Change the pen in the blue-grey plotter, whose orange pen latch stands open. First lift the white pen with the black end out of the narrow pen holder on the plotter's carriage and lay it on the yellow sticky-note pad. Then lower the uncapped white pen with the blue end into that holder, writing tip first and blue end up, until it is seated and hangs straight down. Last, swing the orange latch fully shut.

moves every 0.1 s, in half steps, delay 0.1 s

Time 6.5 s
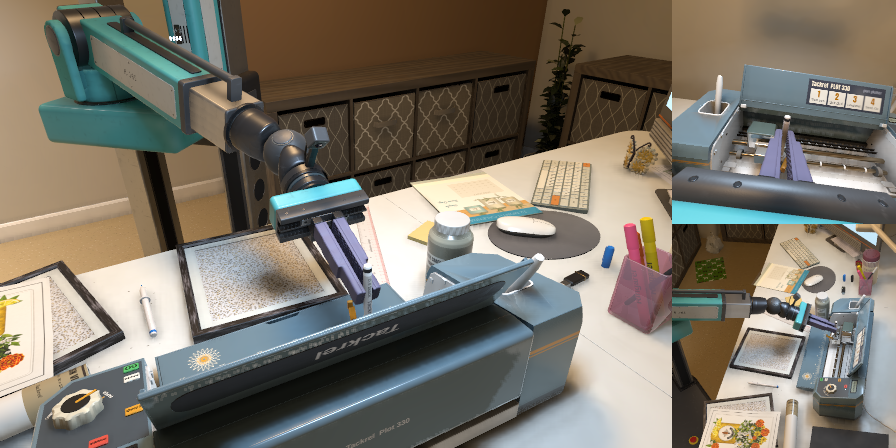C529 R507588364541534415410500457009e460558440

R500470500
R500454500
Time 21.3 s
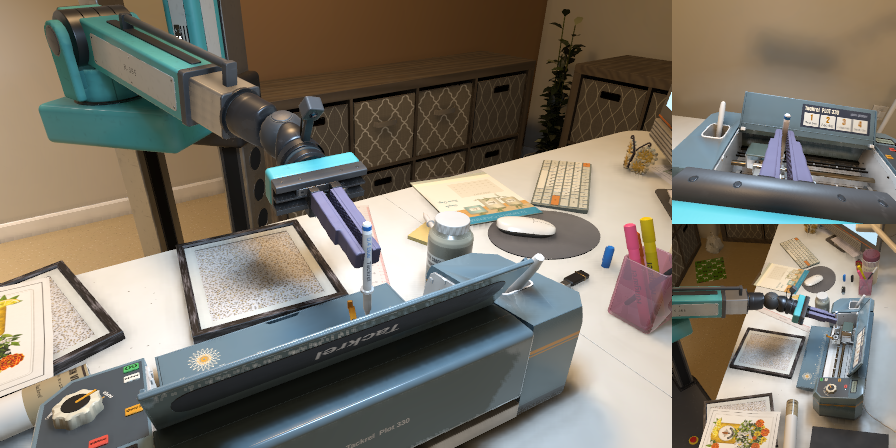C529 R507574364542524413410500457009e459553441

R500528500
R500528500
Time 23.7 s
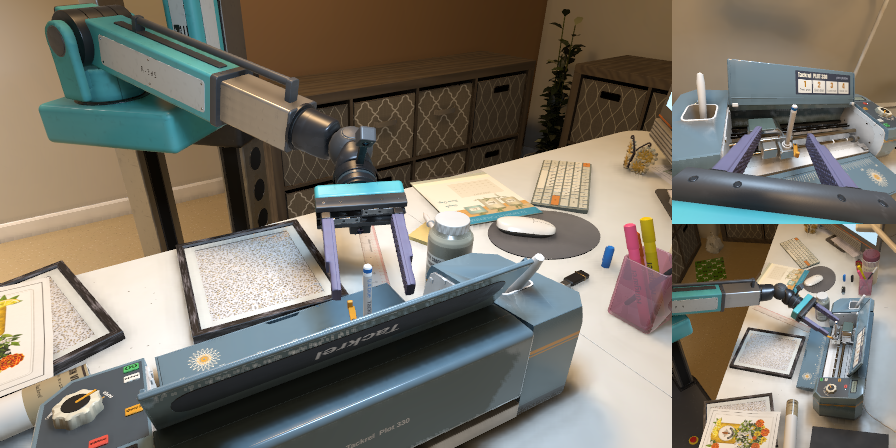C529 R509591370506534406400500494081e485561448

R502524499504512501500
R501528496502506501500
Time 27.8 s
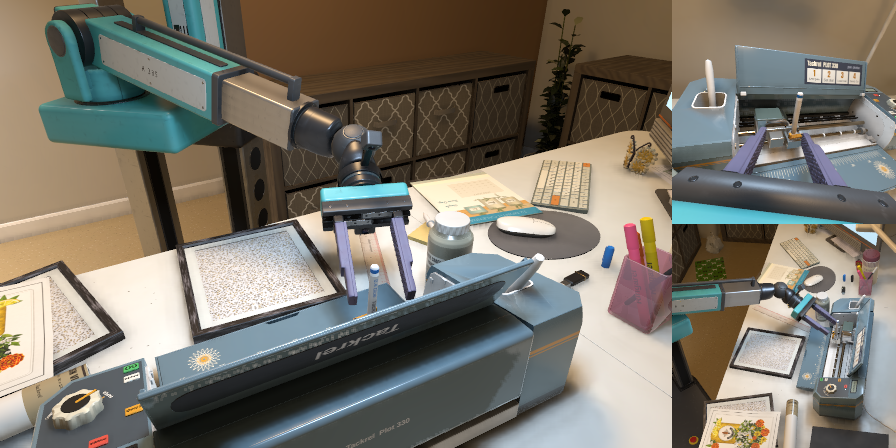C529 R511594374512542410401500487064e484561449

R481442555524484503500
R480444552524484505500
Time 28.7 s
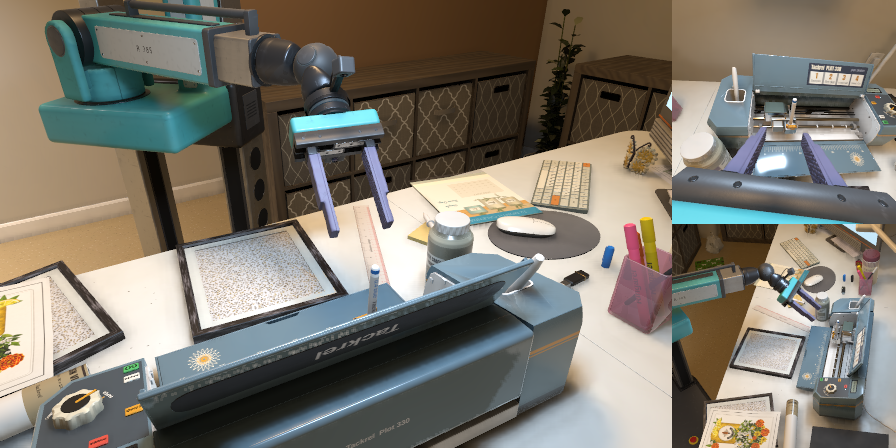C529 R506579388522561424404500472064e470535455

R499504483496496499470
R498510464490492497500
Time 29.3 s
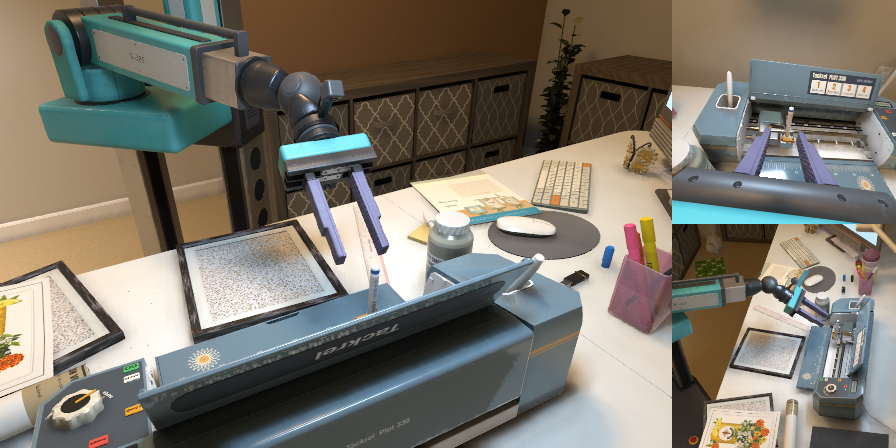C529 R506582378530553421407500464047e465542448

R505520447485490493500
R508516459489494495500
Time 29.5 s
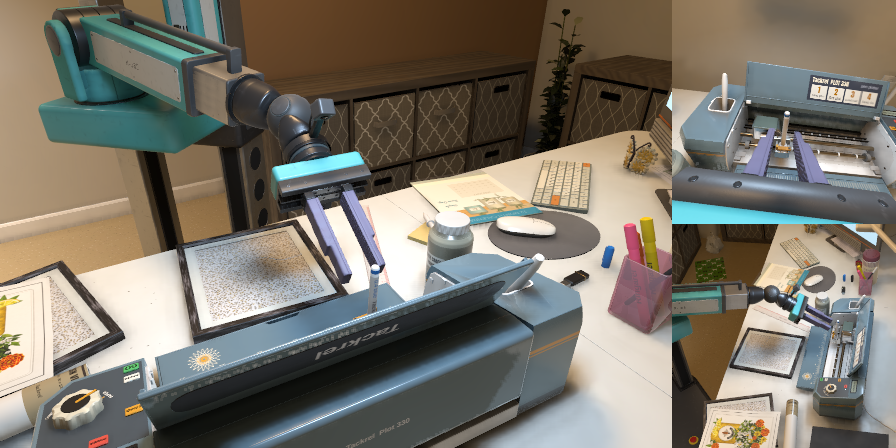C529 R506585369537546419409500458034e462548443

R509512471493498496500
R508508481494500498500
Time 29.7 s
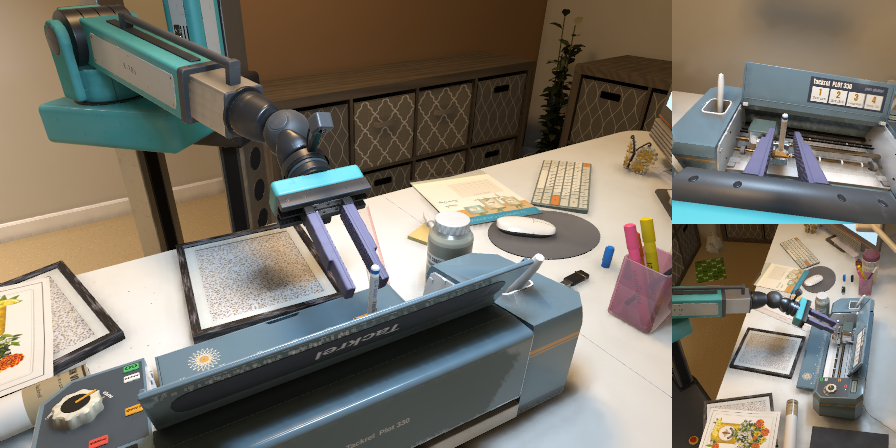C529 R507586365539542418410500457034e461552439

R505506491
R501502496
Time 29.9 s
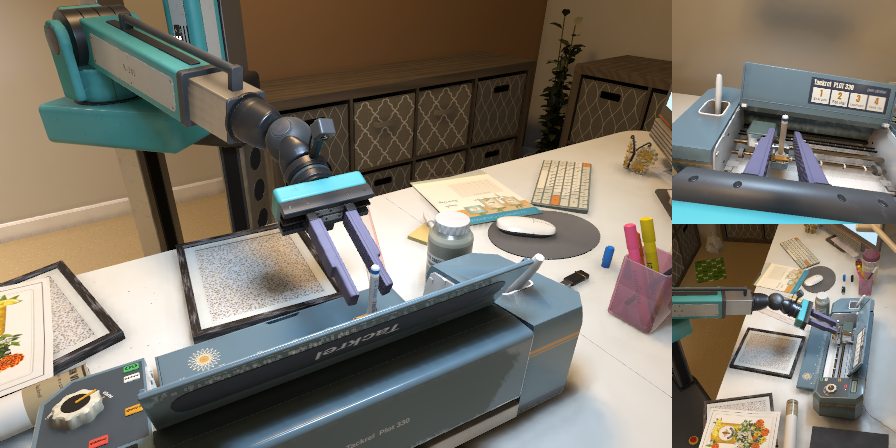C529 R508587364540541418410500457034e462554438

hold
R500500500500500500466
hold
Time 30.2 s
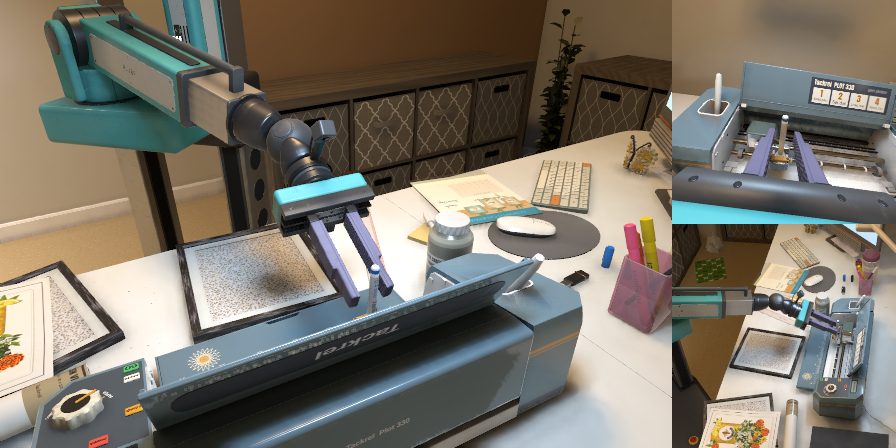C529 R508587364539541418410500457034e462554438

R500500500
hold
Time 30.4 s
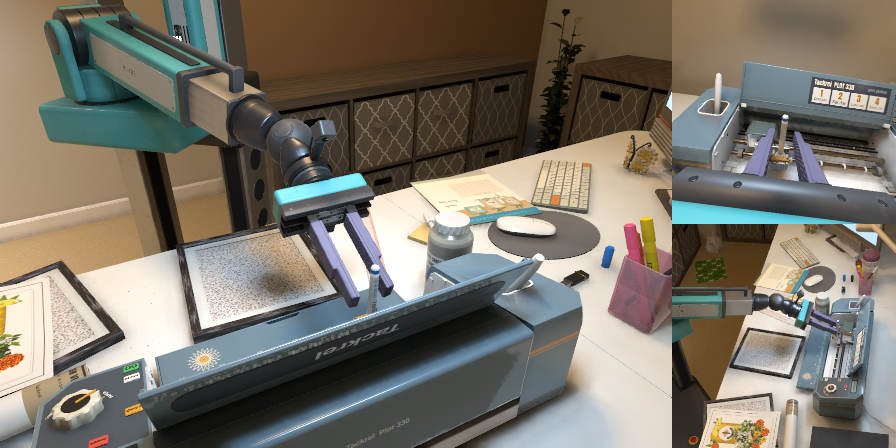C529 R508587364539541418410500457026e462554438

hold
hold
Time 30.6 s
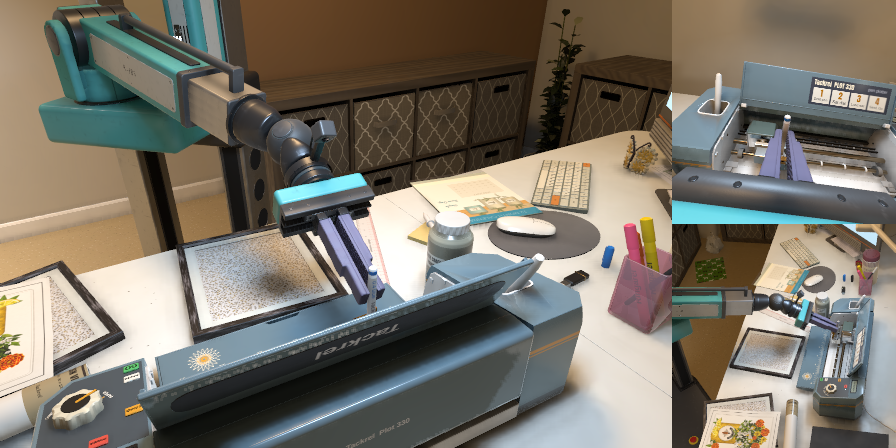C529 R508587364539541418410500457009e462554438

hold
R498500501497500497500
R497500503493500496500
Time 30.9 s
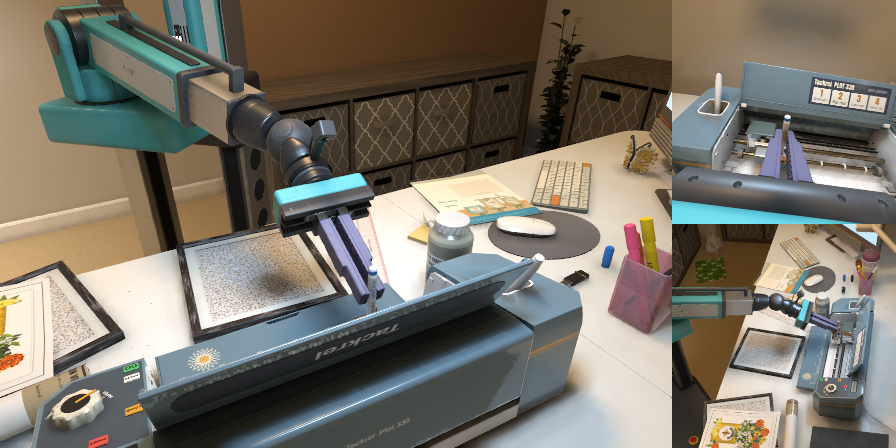C529 R508587364540541418410500457009e462554438

R497502503490500497500
R497504503492500498500
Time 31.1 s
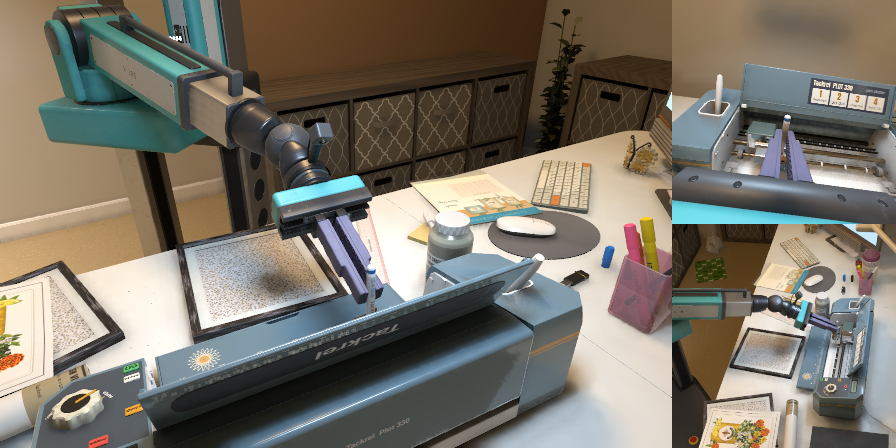C529 R508587364540537416410500457009e461556438

R497502503
hold
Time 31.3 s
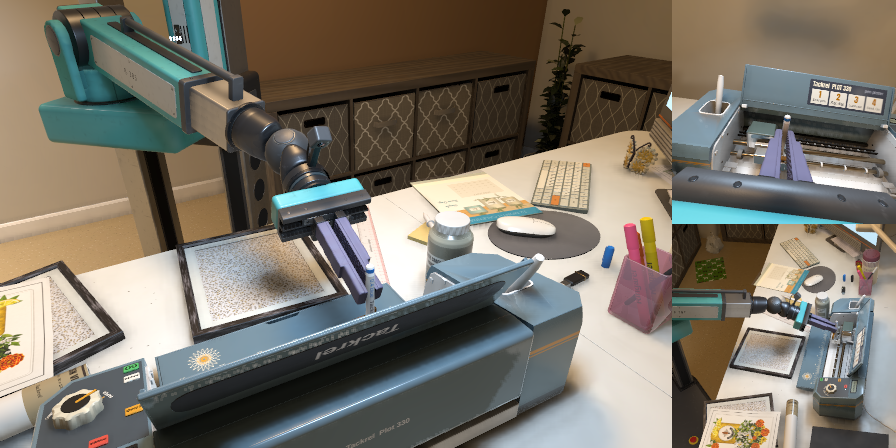C529 R508588364541534415410500456009e461558439

hold
hold
R499502502500500500525
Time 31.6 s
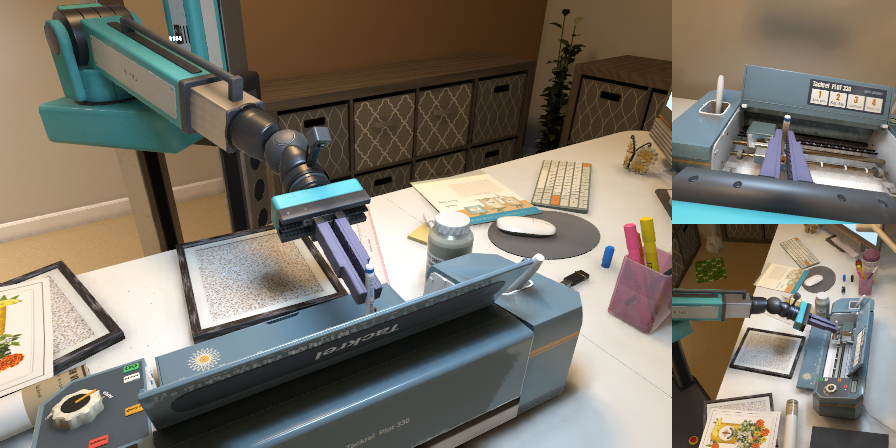C529 R508588364541534415410500456009e461558440

hold
hold
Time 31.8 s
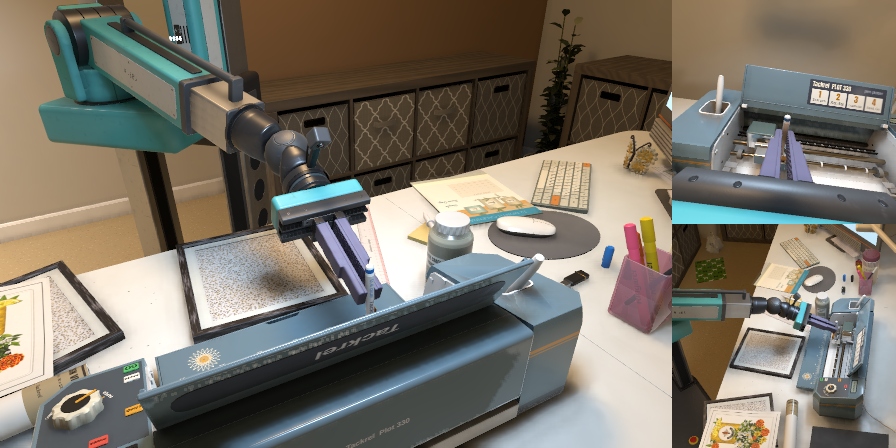C529 R508588364541534415410500456009e461558440

hold
hold
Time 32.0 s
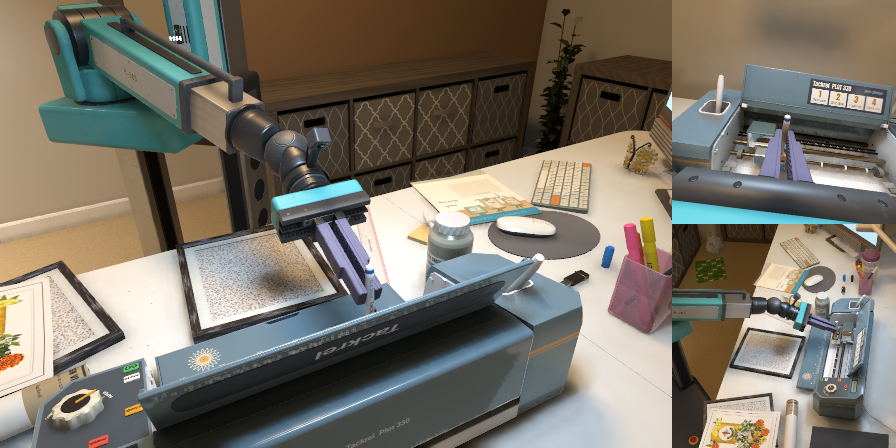C529 R508588364541534415410500456009e461559440

hold
hold
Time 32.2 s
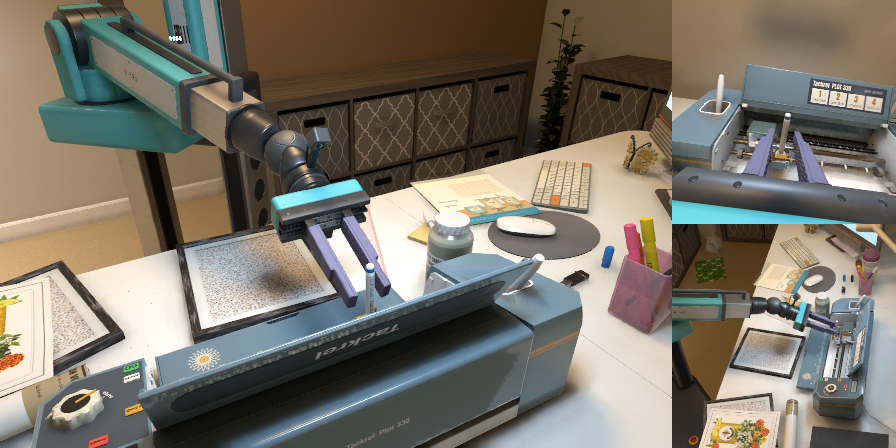C529 R507588365541534415410500456034e460559440

hold
R496498505
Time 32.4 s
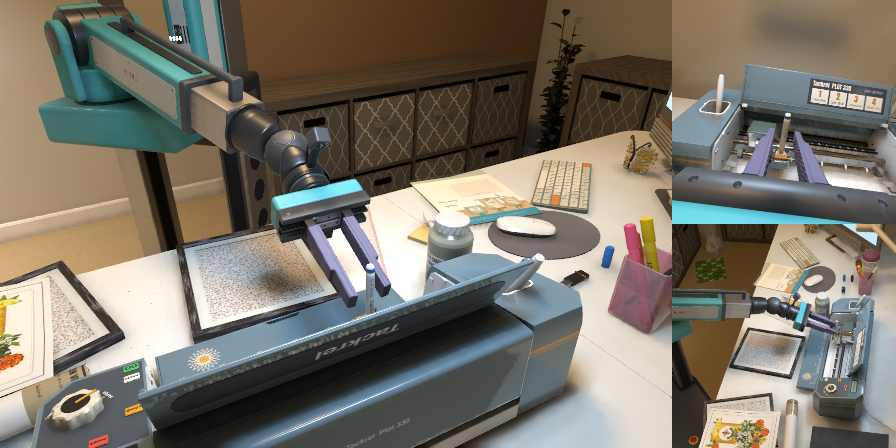C529 R507588365541534415410500456034e460558440

R492494514
R487498521502500501500
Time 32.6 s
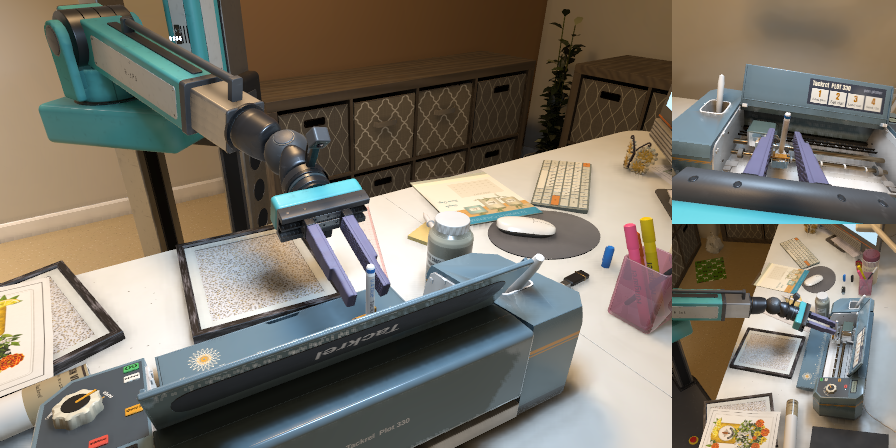C529 R507588365541534415410500456034e460558440

R484508526504500501500
R482524524505500504500
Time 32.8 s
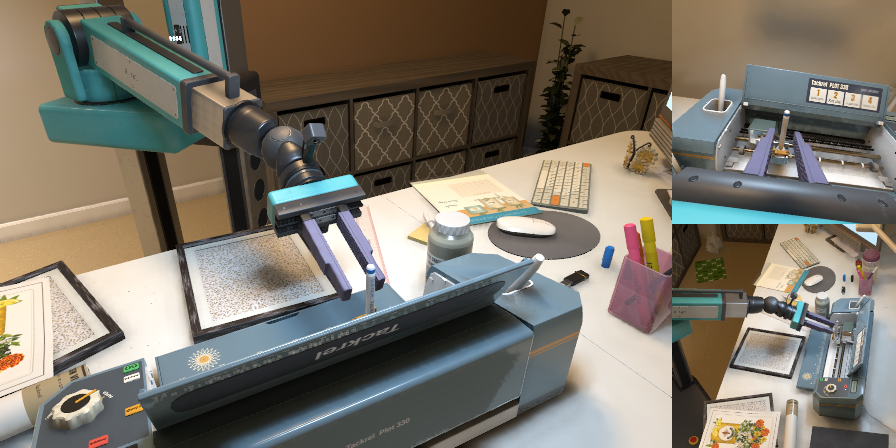C529 R505588368541535416410500456034e459558442

R483538516507500504500
R488544507508500502500
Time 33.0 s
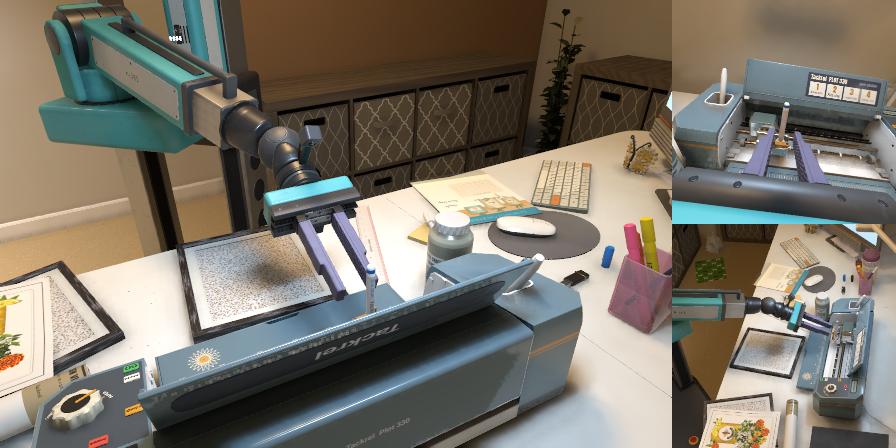C529 R504591370540537416410500456034e457558444

R491542502506500502500
R496532499
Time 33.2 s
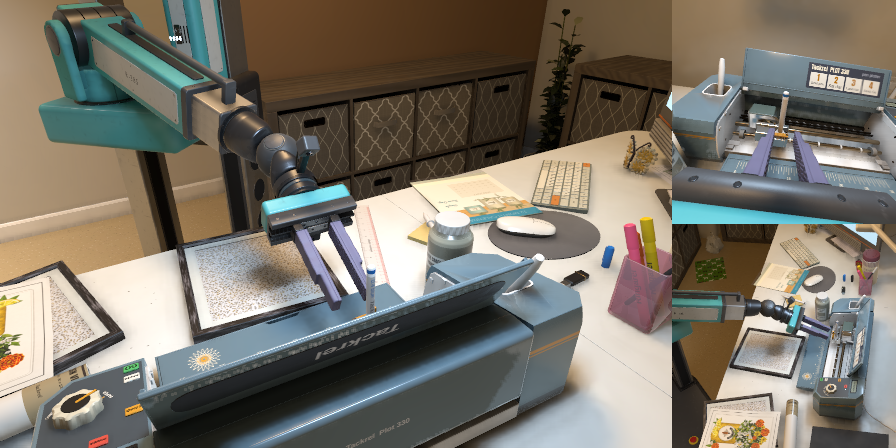C529 R502595371540539417410500456034e456561444

R501520496
R501512496
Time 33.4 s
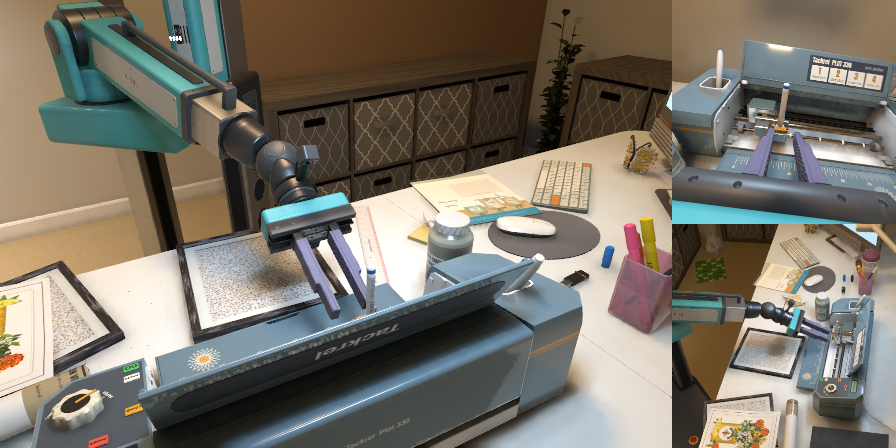C529 R502598370540540418410500456034e456563444

hold
hold
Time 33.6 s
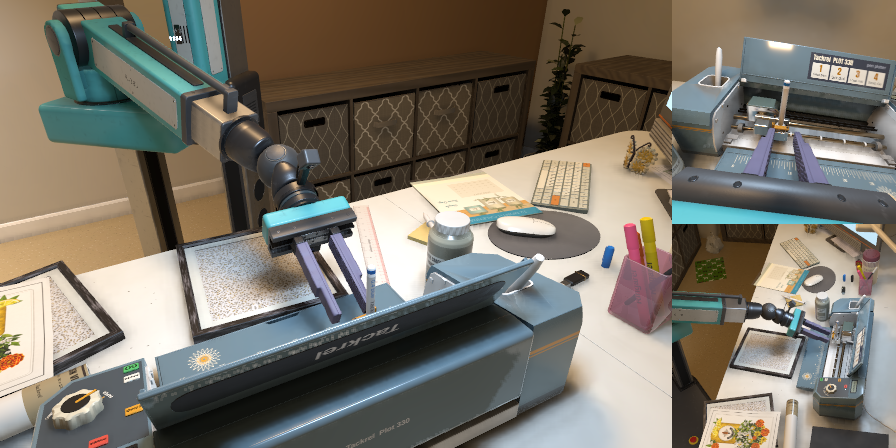C529 R502599370540540418410500456034e456564444

R500500500
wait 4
R502500501
hold
